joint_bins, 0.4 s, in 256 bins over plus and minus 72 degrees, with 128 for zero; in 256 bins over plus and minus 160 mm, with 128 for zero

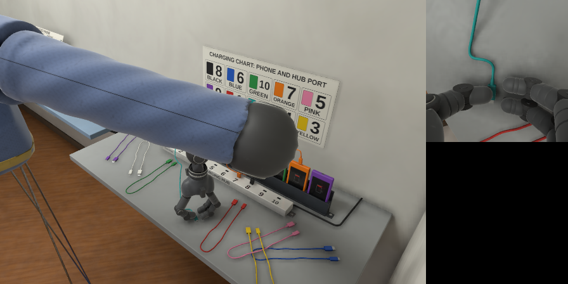R joints 71 58 -107 115 -65 -21 163, 532 -356 857, -5 -1 -100, 94 -33 -4, 11, tips 0 -17 157, 15 16 160, -15 16 160. Torso joints 912. Base. Camera 39 -950 1661, 58 61 -54, 73 -69 1

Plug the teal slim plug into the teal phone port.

129 126 126 128 127 129 131 8 128 131 128 128 124 128 128 124 128 128 128 128 128
